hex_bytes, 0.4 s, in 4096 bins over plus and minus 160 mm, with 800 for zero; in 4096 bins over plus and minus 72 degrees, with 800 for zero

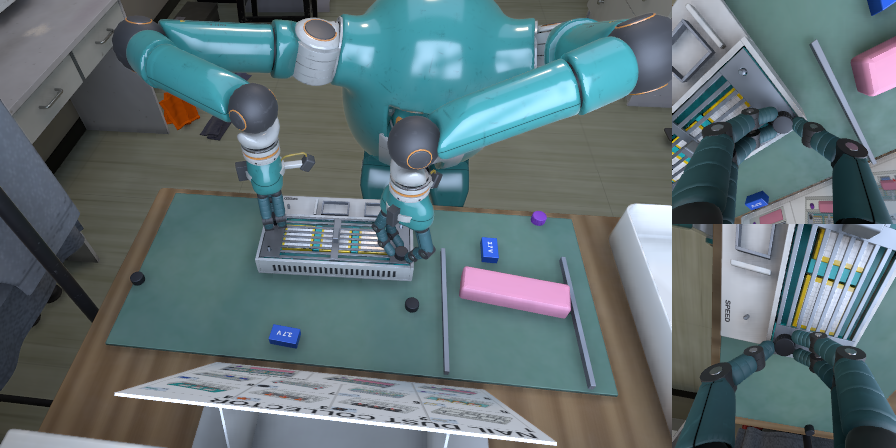R -136 649 582, 0 100 1, 20 1 -98, 19, tips 0 -19 146, 12 17 146, -12 17 146. L 92 650 494, 0 100 -1, 71 -1 -70, 14, tips 0 17 144, 12 -15 145, -12 -15 145. Base. Camera 1519, -3 76 65, 100 3 0

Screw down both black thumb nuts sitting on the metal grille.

8067FD7FC7F8808D5AFFF8008B77B78007697C78007777D480C7FC80A805804D29FFF8007D17E98008337F580082F7ED800800800
